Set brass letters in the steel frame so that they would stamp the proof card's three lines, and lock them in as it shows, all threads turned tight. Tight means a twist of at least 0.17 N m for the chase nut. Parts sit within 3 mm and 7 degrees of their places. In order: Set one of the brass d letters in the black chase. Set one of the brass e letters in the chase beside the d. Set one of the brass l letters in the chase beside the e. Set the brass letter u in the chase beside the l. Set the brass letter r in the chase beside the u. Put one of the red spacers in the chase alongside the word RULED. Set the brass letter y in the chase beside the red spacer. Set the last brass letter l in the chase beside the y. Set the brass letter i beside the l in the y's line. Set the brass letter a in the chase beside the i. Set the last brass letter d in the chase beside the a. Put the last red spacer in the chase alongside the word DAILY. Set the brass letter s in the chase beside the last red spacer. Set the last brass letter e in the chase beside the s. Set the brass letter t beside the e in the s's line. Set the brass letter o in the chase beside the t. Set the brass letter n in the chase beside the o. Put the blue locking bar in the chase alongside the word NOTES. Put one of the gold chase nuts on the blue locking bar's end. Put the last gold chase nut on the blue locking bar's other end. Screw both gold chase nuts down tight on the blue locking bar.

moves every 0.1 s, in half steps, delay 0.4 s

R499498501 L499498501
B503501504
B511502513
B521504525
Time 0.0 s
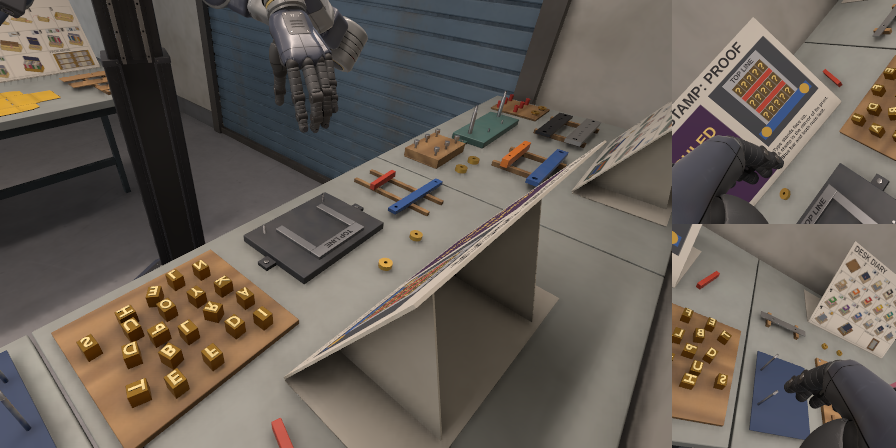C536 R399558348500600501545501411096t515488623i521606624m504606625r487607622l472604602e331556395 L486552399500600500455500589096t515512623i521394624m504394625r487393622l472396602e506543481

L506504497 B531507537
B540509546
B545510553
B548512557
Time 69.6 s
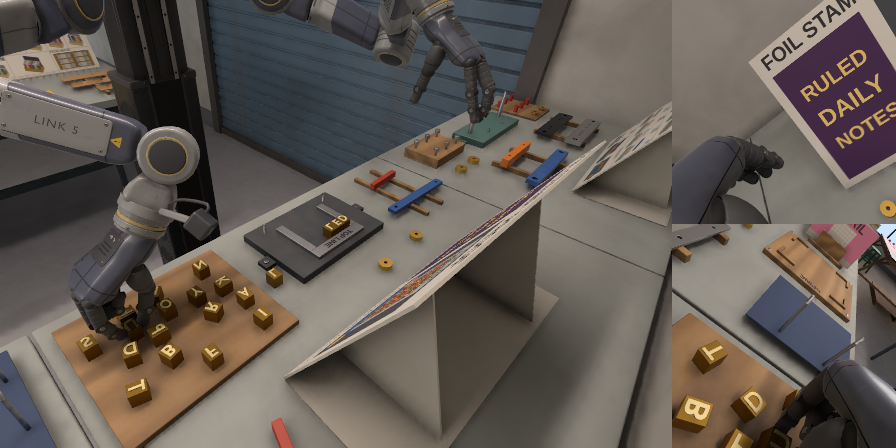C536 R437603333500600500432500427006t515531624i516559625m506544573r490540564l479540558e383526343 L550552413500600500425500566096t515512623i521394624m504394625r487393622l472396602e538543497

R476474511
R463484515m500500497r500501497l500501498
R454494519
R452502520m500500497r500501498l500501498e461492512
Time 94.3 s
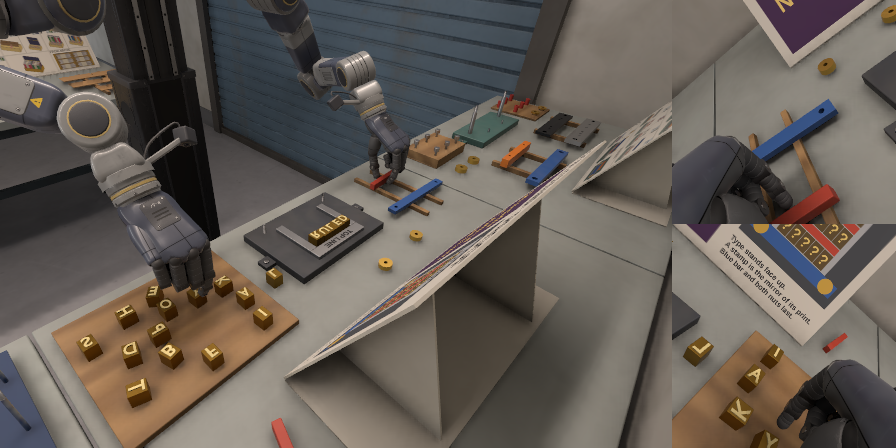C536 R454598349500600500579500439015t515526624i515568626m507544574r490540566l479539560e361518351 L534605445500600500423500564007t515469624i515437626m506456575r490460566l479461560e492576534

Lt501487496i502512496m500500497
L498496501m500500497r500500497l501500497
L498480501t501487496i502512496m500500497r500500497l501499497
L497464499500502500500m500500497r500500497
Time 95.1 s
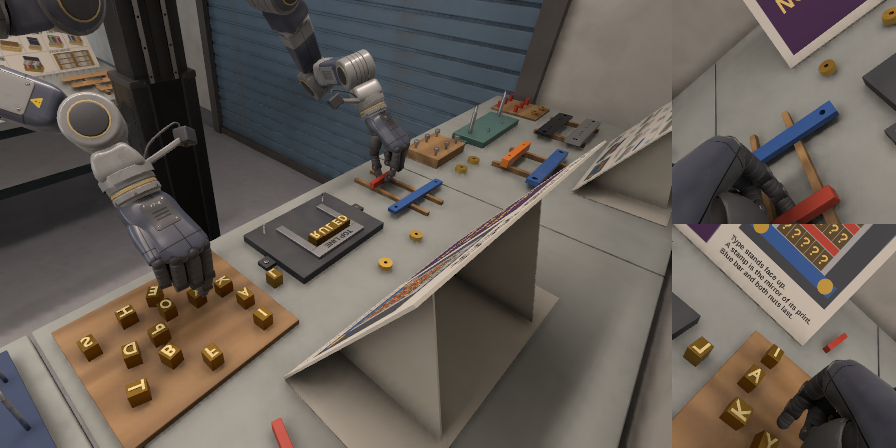C536 R454598349500600500579500439015t515526624i515568626m507544574r490540566l479539560e361518351 L534603445500600500423500564000t515465624i516443625m506456570r490460562l479460556e493576534

L453484447500516500500
L444490433500522500500e541502446
L434496420500528500500m500499498r500499499l500499499e546500434
L425498411500532500500e545500422
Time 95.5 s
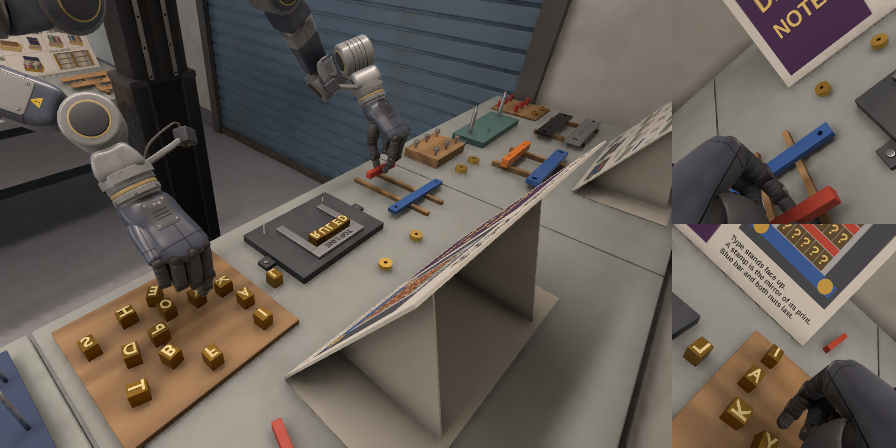C536 R454598349500600500579500439015t515526624i515568626m507544574r490540566l479539560e361518351 L531596441500600500426500568000t515465624i516443625m506456567r491460559l479460553e498576530

L419498408498534501500e542498410
L418498406497534499500m500500499r500499499e538492407
R499498503 L424500414497528499500e530488409
L434504425498522501500
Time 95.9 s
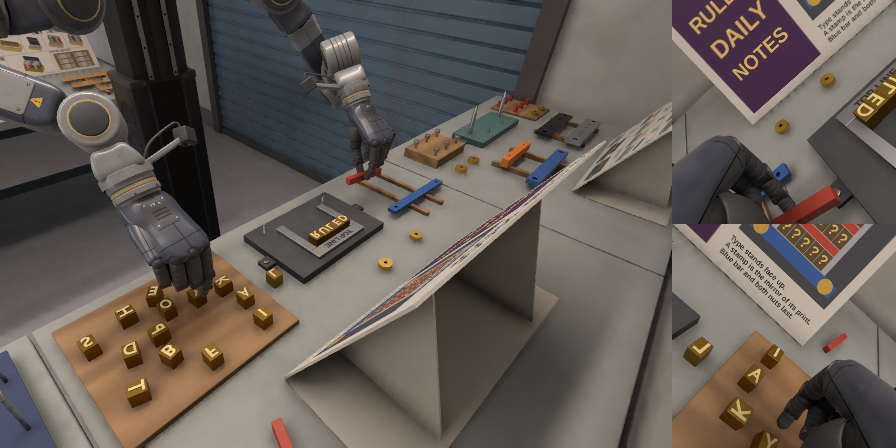C536 R454598349500600500579500439015t515526624i515568626m507544574r490540566l479539560e361518351 L519594427500600501438499579000t515465624i516443625m506455564r490459557l479459552e507577517

L453510447498516501500
L472514469498510501500
L488510488
hold
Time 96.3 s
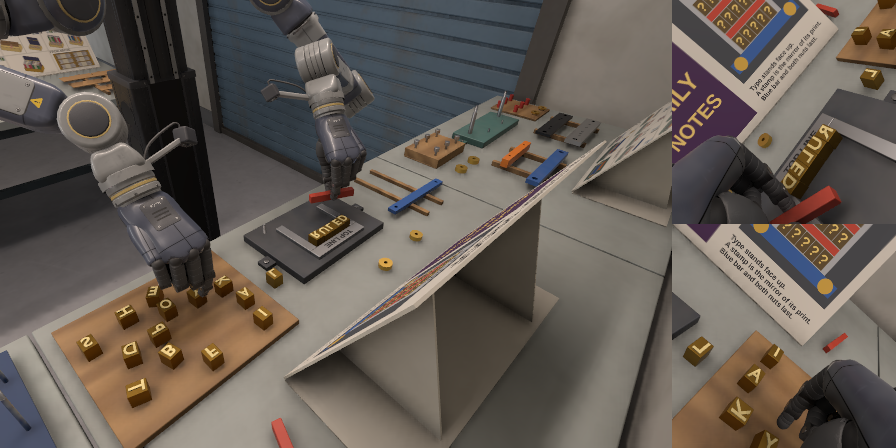C536 R454598349500600500579500439015t515526624i515568626m507544574r490540566l479539560e361518351 L502594406500600501458500591001t515465624i516443625m506455563r490458556l478458551e516575497

hold
hold
L502512504499494498500
L503524505499490498500
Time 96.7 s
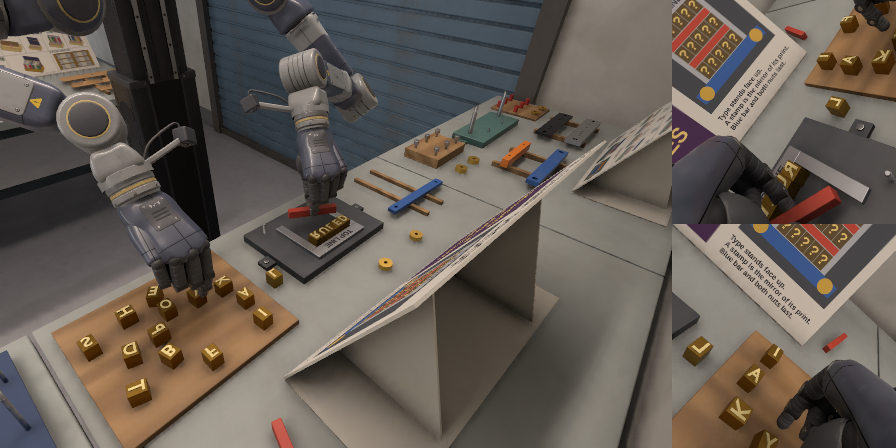C536 R454598349500600500579500439015t515526624i515568626m507544574r490540566l479539560e360518351 L495596398500600501466499594001t515465624i516443625m506455563r490458556l478458551e516575489

L501526506
L500522504
L499518503
L501512502
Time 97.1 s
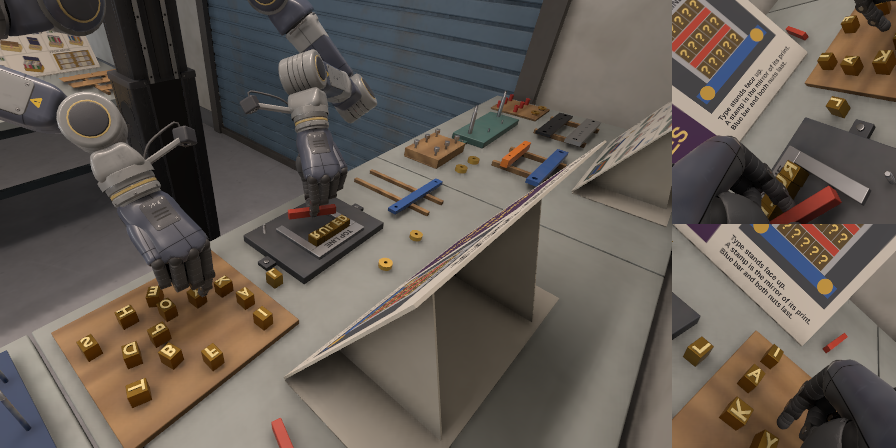C536 R454598349500600500579500439015t515526624i515568626m507544574r490540566l479539560e360518351 L495597398500600500465500593001t515465624i516443625m506455563r490458556l478458551e515576489

L501504502
hold
L499500503
Lt502487496i501511496r500499500
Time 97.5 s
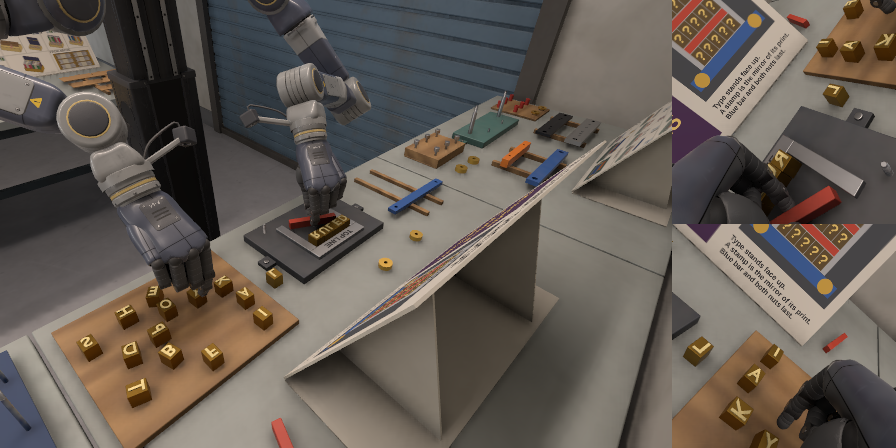C536 R454598349500600500579500439015t515526624i515568626m507544574r490540566l479539560e360518351 L495603398500600500462500593001t515465624i516443625m506455563r490458556l478458551e513578492

Lt502490497i501509497
Lt501497499i501503499
Lt500501500i500499500r500501500
Lt500502500i500498500
Lt500503500i500497500
Lt500504500i500496500
Lm500500501
Li499497500m500500502r500502503l500500503
Lm500501507r500501506l500501504
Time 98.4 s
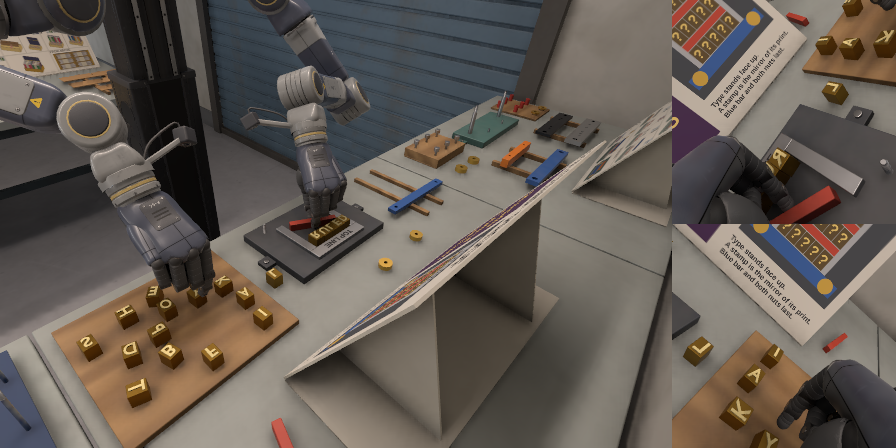C536 R454598349500600500579500439015t515526624i515568626m507544574r490540566l479539560e360518351 L495603398500600500462500593003t515466624i516441625m506455563r490458556l478458551e512578492

Lm500501504r500501505l501503504
L499496503m500501507l501502504
L499482503m500500505r500500502l500500503e512490492
L499468503500508500500m500500505r500500502l500500503
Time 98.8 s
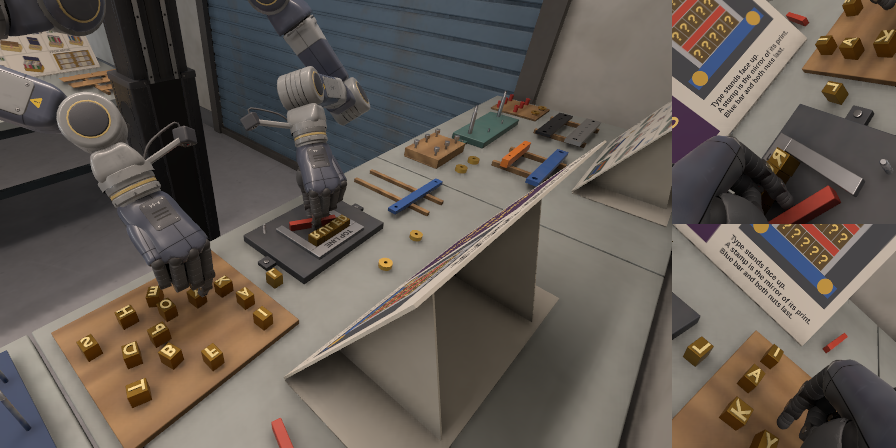C536 R454598349500600500579500439015t515526624i515568626m507544574r490540566l479539560e360518351 L495603398500600500462500593009t515470624i516437625m506455564r490459557l478458552e512578492

L493472508500542500500r500500502
L485482516500578500500r500500502
L482490519500596500500r500500502l500500501
L482496519500600500500
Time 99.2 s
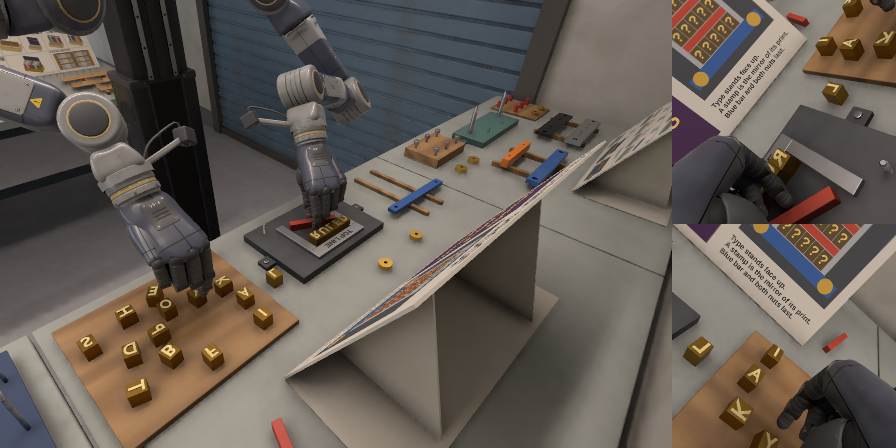C536 R454598349500600500579500439015t515526624i515568626m507544574r490540566l479539560e360518351 L495602398500600500462500593009t515470624i515436626m507457571r490460562l479461557e513577492

L483504517499600503500
L487508510499594503500
L492514506499560503500
L496518502
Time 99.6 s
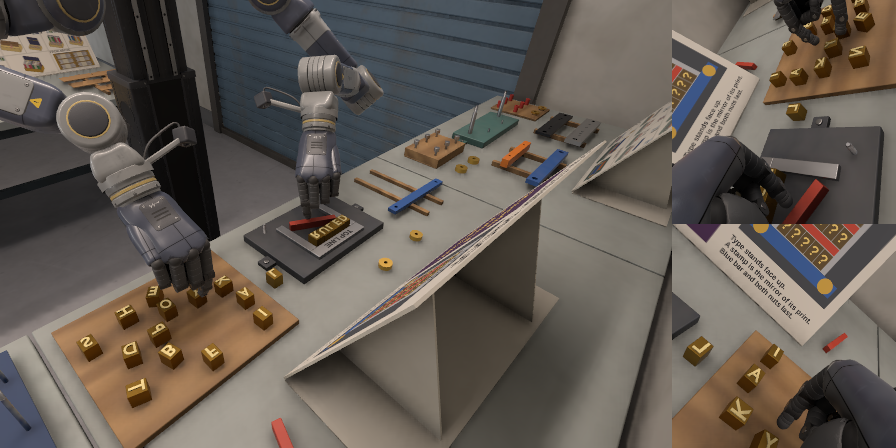C536 R454598349500600500579500439015t515526624i515568626m507544574r490540566l479539560e360518351 L492598401501600500510499600009t515470624i515436626m507456574r490460565l479461559e521570496

L497520504
L501514502e499500503
L507508497
L515502489
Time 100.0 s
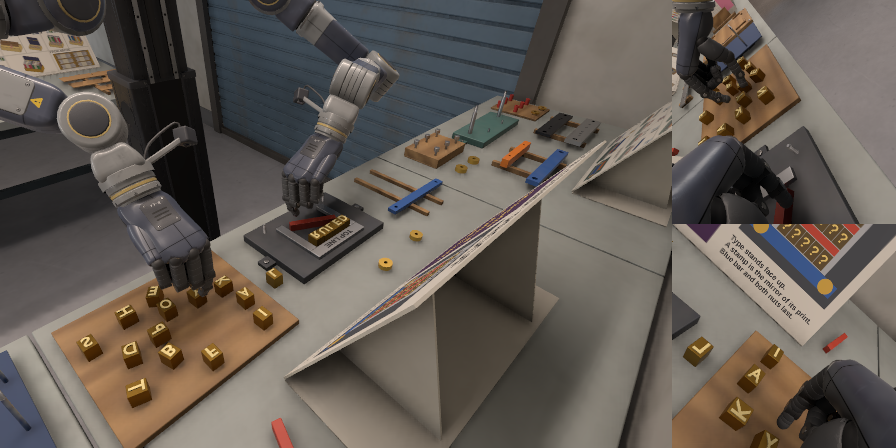C536 R454598349500600500579500439015t515526624i515568626m507544574r490540566l479539560e360518351 L490599403501600500566500575009t515470624i515436626m507456574r490460566l478461560e528563494

L517500485
L517498485
L516498486
L516498488
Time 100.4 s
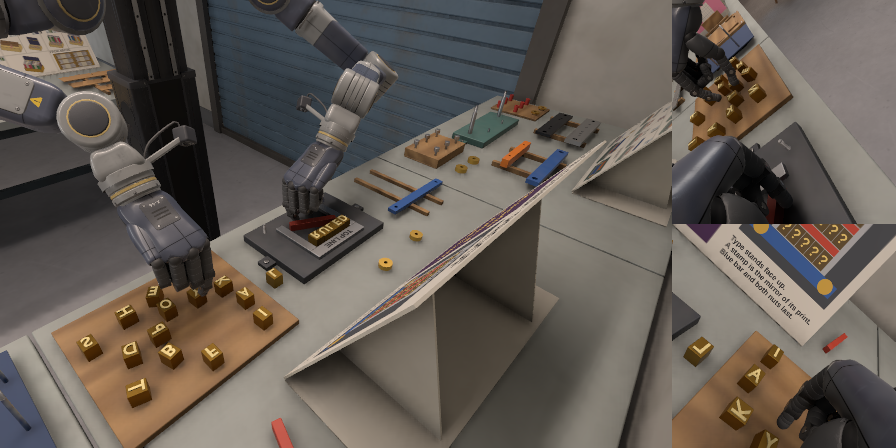C536 R454598349500600500579500439015t515526624i515568626m507544574r490540566l479539560e360518351 L490603402500600500567500574009t515470624i515436625m507456574r490460566l478461560e527563494

L518500487
L516500486
L511498490
L509498496
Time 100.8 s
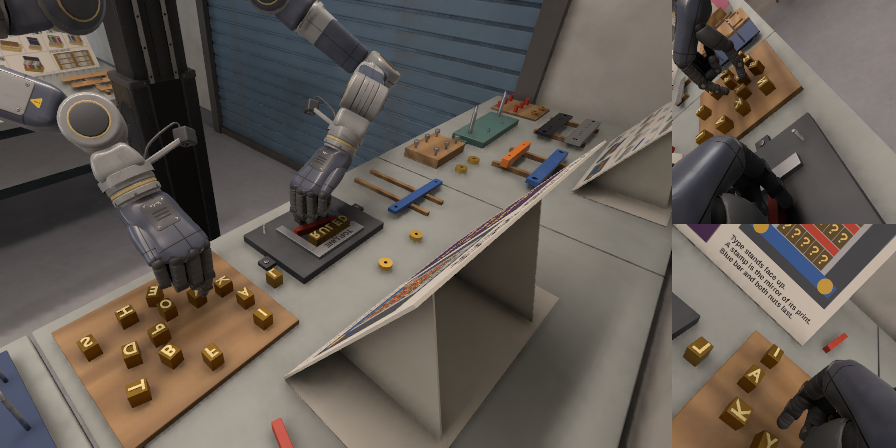C536 R454598349500600500579500439015t515526624i515568626m507544574r490540566l479539560e360518351 L494603399500600500567500574009t515470624i515436625m507456574r490460566l478461560e528562491

hold
Lt499501500
hold
Lt498501500
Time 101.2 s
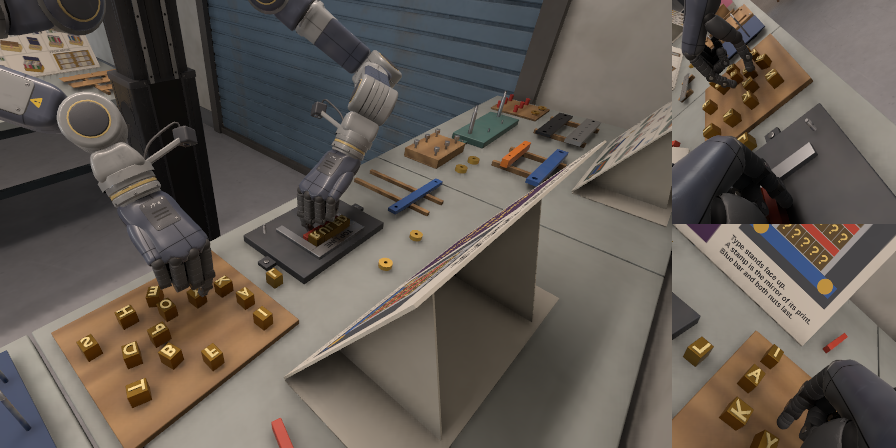C536 R454598349500600500579500439015t515526624i515568626m507544574r490540566l479539560e360518351 L498603396500600500567500574009t515470624i515436625m507456574r490460566l478461560e529561488

R501502502
R501512502 Li499500500
R501522502
R501524502 Lt497501500
R501520502
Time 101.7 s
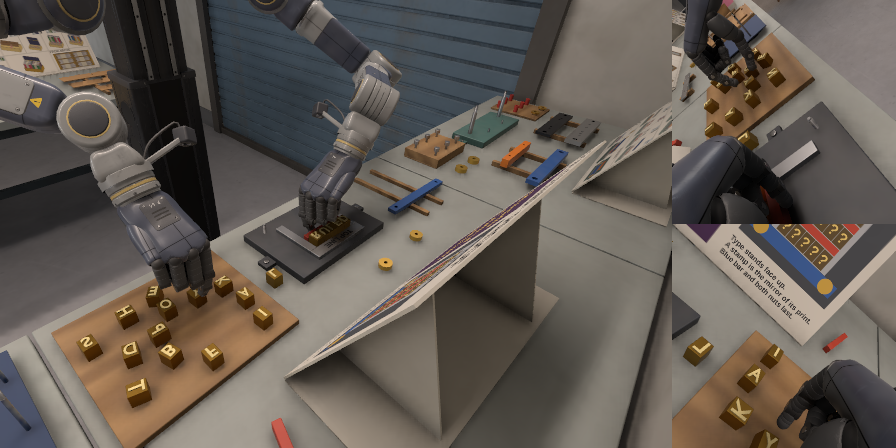C536 R454598349500600500579500439015t515526624i515568626m507544574r490540566l479539560e360518351 L498603395500600500567500574009t516470624i515436625m507456574r490460566l478461560e529561488

R501512502 Li500501500
hold
Lt497502500
hold
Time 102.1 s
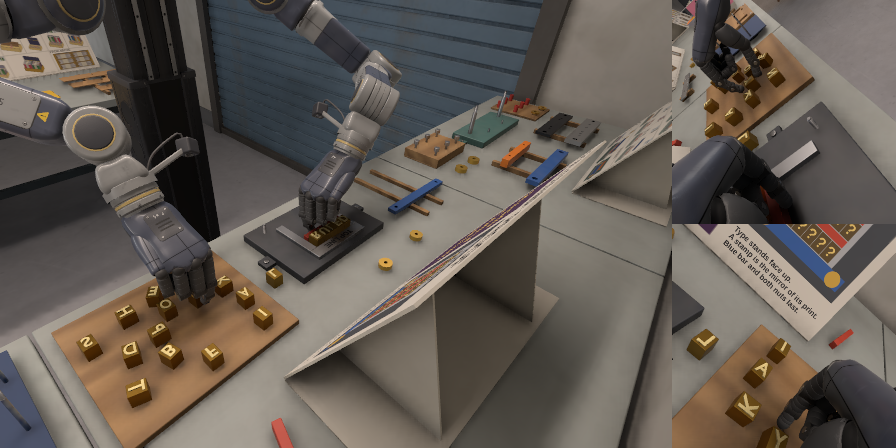C536 R454603349500600500579500439015t515526624i515568626m507544574r490540566l479539560e361522351 L498603395500600500567500574009t516470624i515436626m507456574r490460566l478461560e529561488

Rt500503500i500495500
Rt500504500
hold
Rt500503501i500498500
Rt501503499i501494498r500500499 Lt496501500i499500499
Rt501509497i502489496m500500497r500500497l500500498
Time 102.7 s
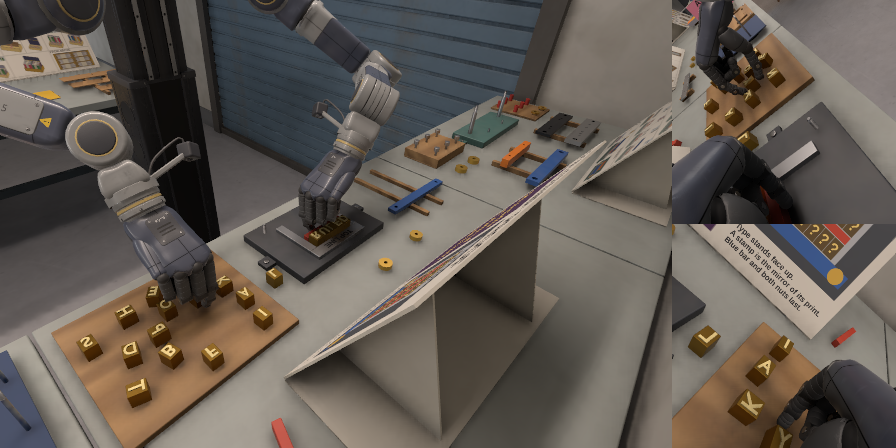C536 R454604349500600500579500439014t515526624i515567626m507544574r490540566l479539560e361523351 L498603395500600500567500574010t516471624i515436626m507456574r490460566l478461560e529561488

R499496503t501512496i502486495l501500497
R499480503t501513496i502488496m500500497r500500497
R501462502t501514496m500500497r500500497l501501497 Lt498499500i500499500
R506458508m500500497e512462492 Lt500494498i501504499m500500499r500500499l500500499
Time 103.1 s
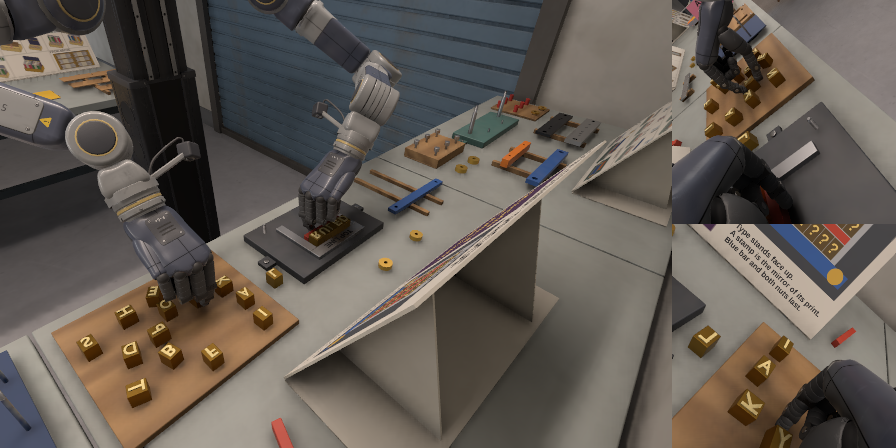C536 R454604349500600500579500439009t515529624i515562625m507544574r490540566l479539560e361523351 L498603395500600500567500574009t515471624i515436625m507456574r490460566l478461560e529561488

R512460516m500500497r500500497l500500498 Lt500489497i501509498m500500497r500500497l501500497
R523468531500502500500m500500497r500500497l500500498 Lt500488496i501510497
R535476546 Lt500491498i501507498m500500497r500500497l501499497
R549484563500502500500m500500497r499501497l500501498e574528470 Lt499498500i500501500m500500497r500500497l501500498
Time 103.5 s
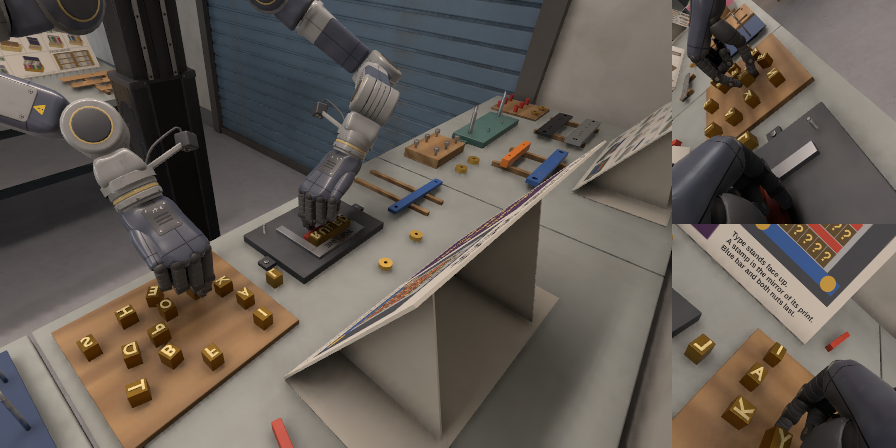C536 R454599349500600500579500439008t515529624i516561625m507544569r490540562l479540556e360520351 L498603395500600500567500574009t515470624i515436625m507456574r490460566l478461560e529561488

R561490579500504500500e605536464 Lt499503501i500497501m500500497l500500498
R570494589e630544470 Lt498505502i499496502m500500497r500500497l500500498
R573496594501504502500m499501498r500501499l500501499e644546481 Lt498506502i499495502m500500497r499499498
R573500594e651542498 Lt498506501i499496501m500500499l500499499
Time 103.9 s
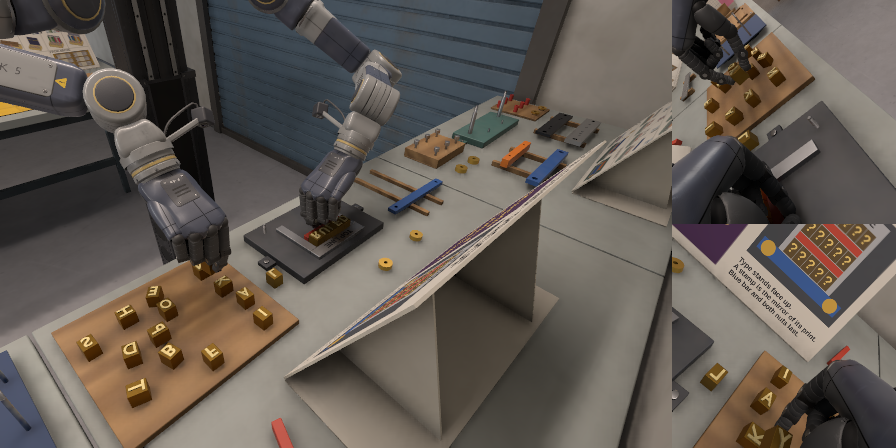C536 R461593357500600500578500438008t515530624i516561625m507544566r491540559l479540553e366518348 L498603395500600500567500574000t517459621i517446622m507456570r490460562l479460556e529561488

R573500594498504501500e649540512 Li499496501m500500501r500499501l500500501
R573498594r500502499e647532531 Lt499504501m500500503r500500502l500500502
R572500592500504500500e638524544 Lm499500503r500500503
R564502585e616520550 Lt499503501i500498500m499500503r500500503l500501502
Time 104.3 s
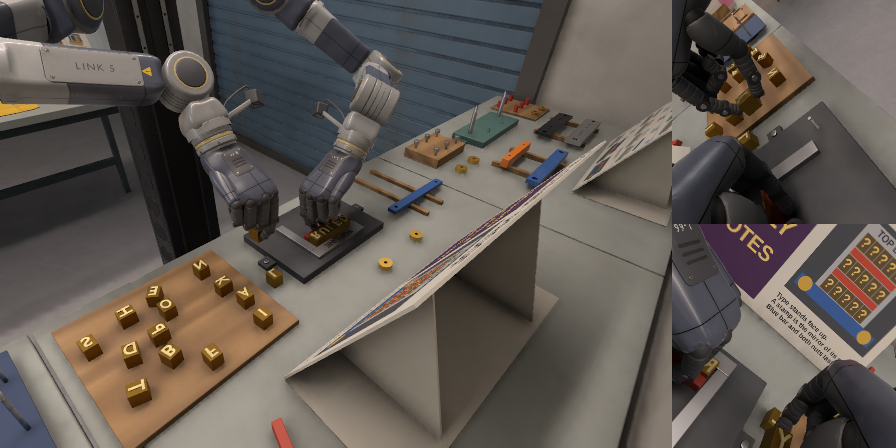C536 R476592376500600501576501436009t515530624i516561625m506545563r490541557l478541552e392527342 L498603395500600500567500574000t517463623i516442624m507456566r490460559l479460554e529561488

R566502595503494496500e602518554
R500500500500500500500t502511497i503485496 L500500500500500500500m500500502r500500502l501500502
R494502492501494502500e485496492 L496500497505502497500
hold
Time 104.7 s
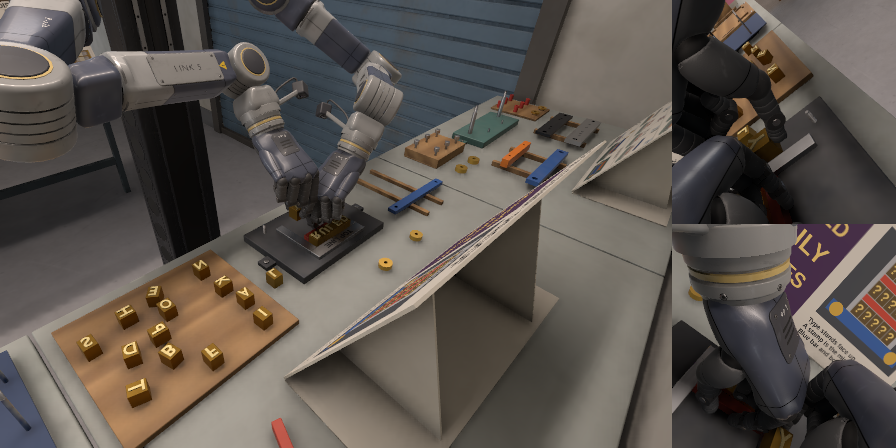C536 R489592391499600499571500429009t515530624i515562625m506545563r490543556l478542551e423534347 L500604397499600499566502575005t517466624i516437626m507456569r490459562l478460556e528562490

Rt501512496i501487496
hold
hold
R493496494 L499502498505500491500t498502500
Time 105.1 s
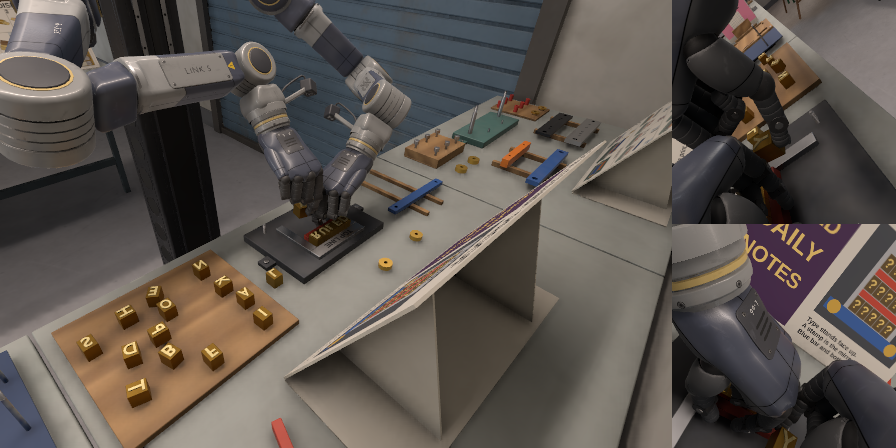C536 R491592393501600501567500426008t515530624i516563625m506545562r490543556l478542551e426537349 L501603399492599493564510576004t517467624i516439625m506456572r490459564l479460558e525566496

R481496482 L495502498510500484500i499499500m500501501
R465494468 L493502499511500486500
R452494454e427484472 L494500501507500492500t498501500i499500500
R453496456e430482478 Lt499497500i500503500m500500498r500500499l500500499
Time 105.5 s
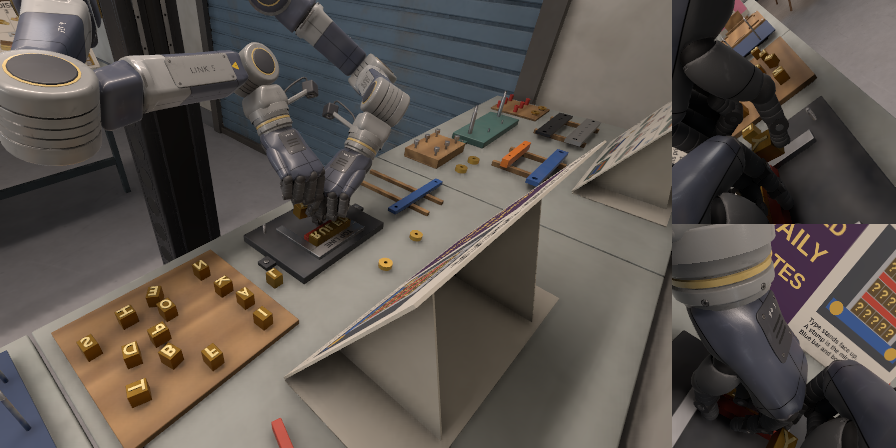C536 R491592393500600499568500427009t514530623i515562625m506545562r490543556l478542551e428536349 L502603399495600496565506576005t517467624i516438625m506456572r490459564l479460558e527564494

R465496468e447484485 Lt499494499i500505499m500500497r500500497l500500498
R479498483 L499488503t499497500i500502500m500500497
L499468503t499500500m500500497l500500498
L499452503500496500500t499507501i499494501m500500502r500500502l500500502
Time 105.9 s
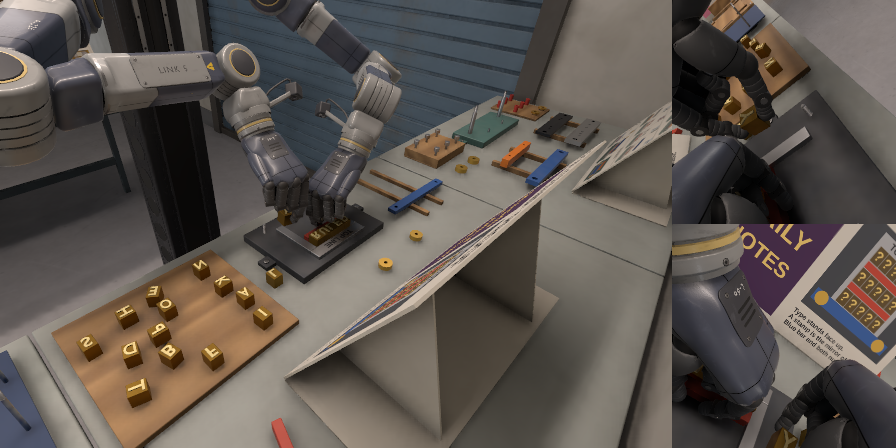C536 R484592385500600499569499427009t514530623i515562625m506545562r490543556l478542551e417534345 L501604399502600501565497576006t516469624i516439624m506457573r490459564l479460558e529562492

Rt503513496 L501446506500488500500m500500502l500500502
L506446513500482500500t500504501
L513450518500478500500t500501500m500500502r500500502l500500502
L520456528500472500500r500500502e510484531
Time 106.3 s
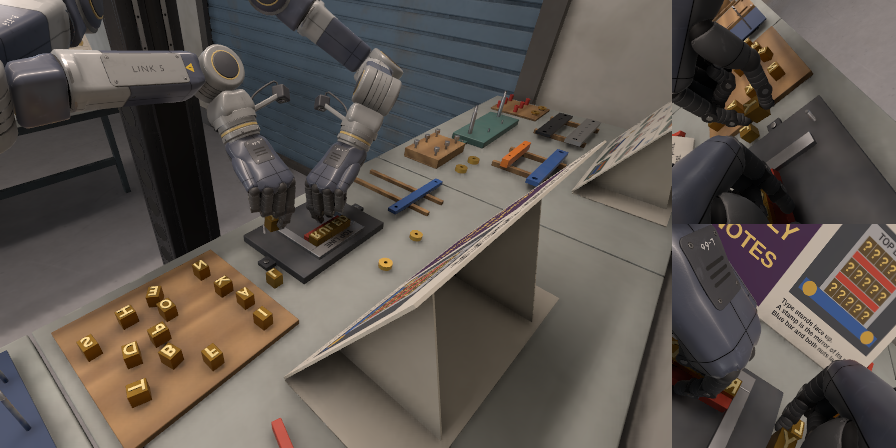C536 R480591382500600499569500428009t514530623i515562625m506545562r490543556l478542551e409532343 L501599399503600502565497576002t515466624i516441624m507457569r490459561l479460556e529560491

L527456538500466500500m500500502
L534460548500460500500m499500502r500500501l501501501
L541464554500454500500
L546470560500448500500
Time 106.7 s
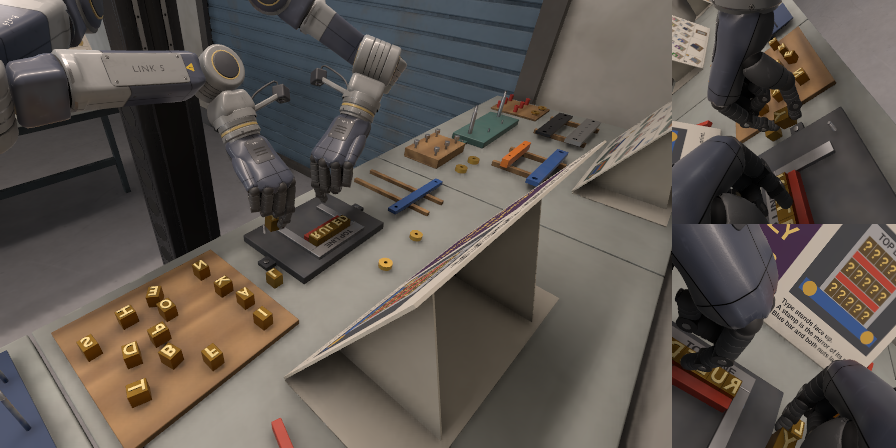C536 R480591382499600499569500428009t515530623i515562625m506545562r490543556l478542551e410532343 L503588402502600502553497585009t515471625i515436625m507457572r490459564l478460559e532557493

L549474567500442500500e482500570
L555476576502434499500
L565476587502426499500
L570474593500424500500
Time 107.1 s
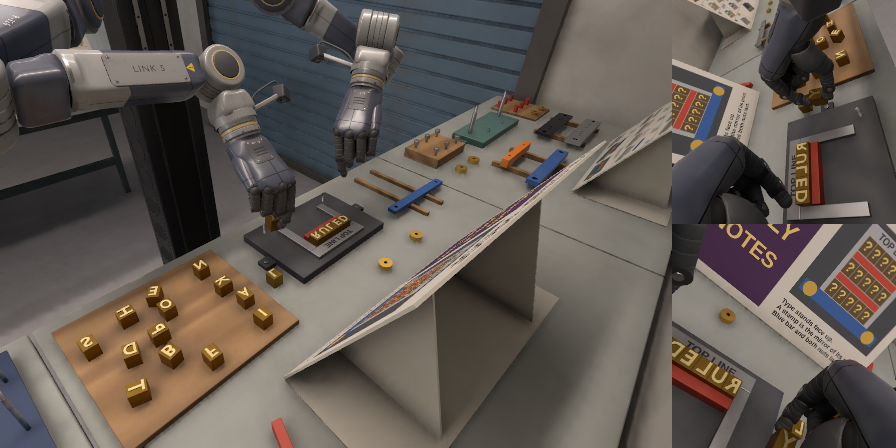C536 R480591382499600499569500428009t515530623i515562625m506545562r490543556l478542551e410532343 L511580412502600502523498597009t515471624i515436625m506457574r490460566l479461560e532556505

L571472595500424500500e469498561
Rt501513496 L566474589503434501500e476490549
L561478578503446501500e480490538
L549484561502462499500e483492530
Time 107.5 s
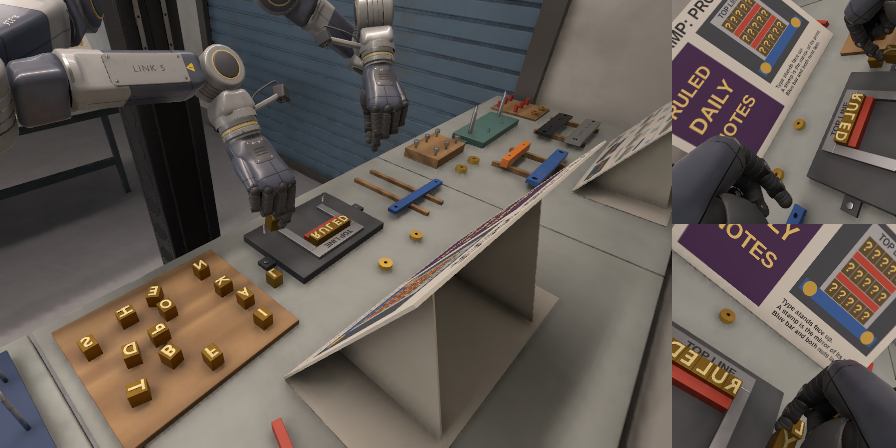C536 R480591382499600499569500428009t515530623i515562625m506545562r490543556l478542551e409532343 L525575430500600502472498596009t515471624i515436625m506457574r490460566l479461560e526557521

L532488545502476499500
L516492525502488499500
hold
L500498500
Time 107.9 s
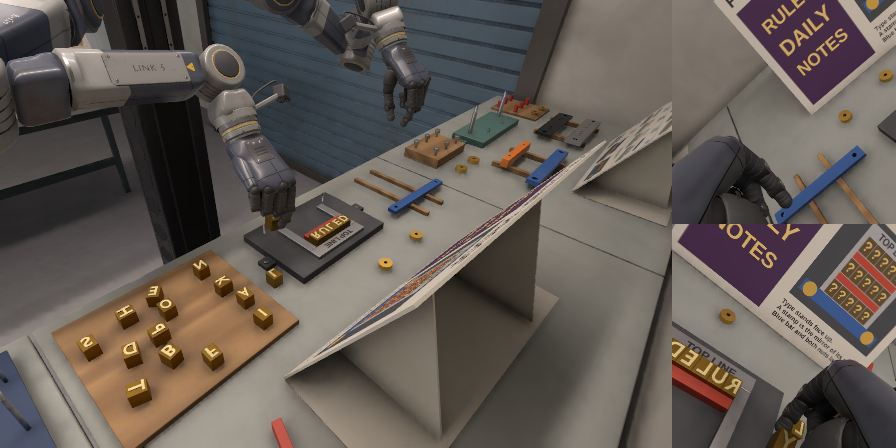C536 R480591382499600499569500427008t515530623i515562625m506545562r490543556l478542551e409532343 L539570448498600502432497573009t515471624i515436625m506457574r490460566l479461560e519557533

hold
L498498501500500500500
hold
hold
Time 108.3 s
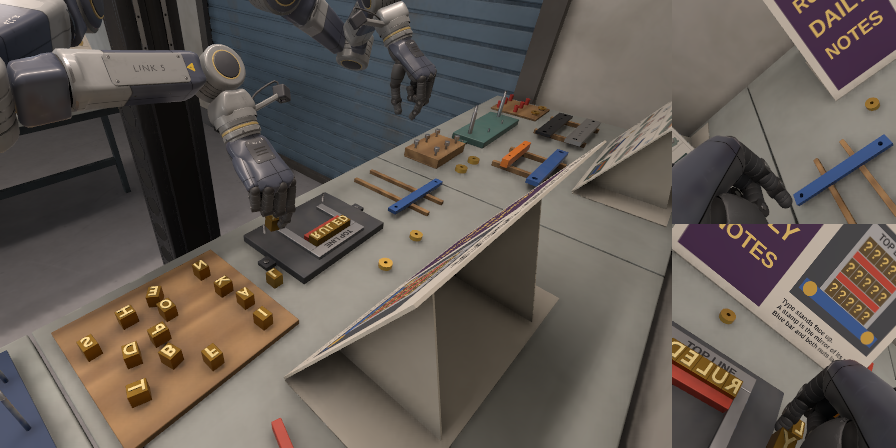C536 R480591382499600499569500427008t515530623i515562625m506545562r490543556l478542551e410532343 L542568452499600503426497568009t515471624i515436625m506457574r490460566l479461560e517556536

R496498500 L496498500
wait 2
R499500503
R512502516500498500500
R527504534502496499500
